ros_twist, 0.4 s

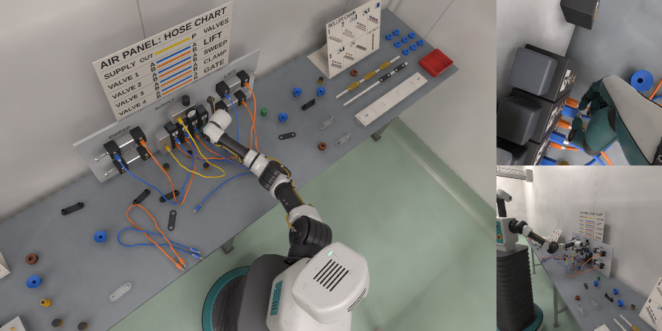R 480 -644 961, 73 23 -65, -45 -54 -71, 5, tips 18 32 107, 18 61 108, 6 43 74, -10 40 66, -22 39 59. Base. Camera 243 102 2301, -1 -44 -90, -97 -21 11

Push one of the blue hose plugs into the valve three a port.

twist: {linear: {x: -0.005, y: 0.011, z: 0.002}, angular: {x: 0.00, y: 0.00, z: 0.00}}
gripper: {position: 0.004}
thumb: {thumb_x: 0.000, thumb_y: 0.000, thumb_z: 0.000}
index: {index_x: 0.000, index_y: 0.000, index_z: 0.000}
middle: {middle_x: 0.000, middle_y: 0.000, middle_z: 0.000}
ring: {ring_x: 0.000, ring_y: 0.000, ring_z: 0.000}
little: {little_x: 0.000, little_y: 0.000, little_z: 0.000}
cmd_vel: {linear: {x: 0.000, y: 0.000}, angular: {z: 0.000}}
